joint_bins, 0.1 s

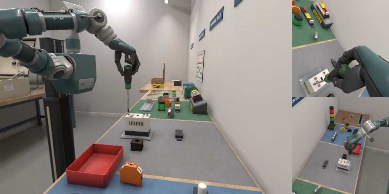R joints 138 68 -110 127 103 -60 21, 430 -133 274, 9 4 -100, 77 63 9, 24, tips 15 26 124, 23 64 124, 6 67 125, -10 43 56, -22 42 51. Torso joints 595. Base. Camera 713 -770 302, -30 94 -19, 95 30 0

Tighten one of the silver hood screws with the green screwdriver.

102 127 152 114 152 118 79 24 128 128 128 128 128 128 128 128 128 128 128 128 128 128 128 128 128 128 128
